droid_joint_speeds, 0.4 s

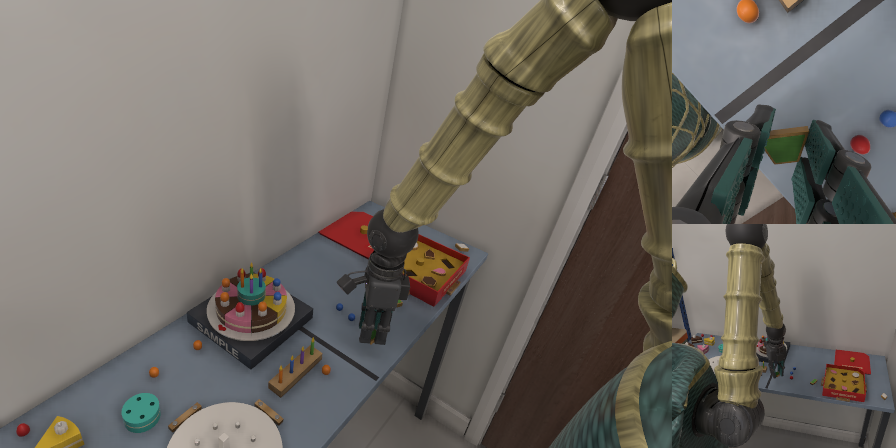R joints 155 -4 2 133 8 -22 137, 537 -186 73, 0 0 -100, 64 -77 0, 26. Torso joints 510. Base. Camera 224 387 714, 51 -67 -53, -75 -65 10

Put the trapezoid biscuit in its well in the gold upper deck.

[-0.05, 0.16, -0.37, -0.21, -0.03, -0.19, 0.08, 1.00, -0.001, 0.000, 0.000, 0.000]
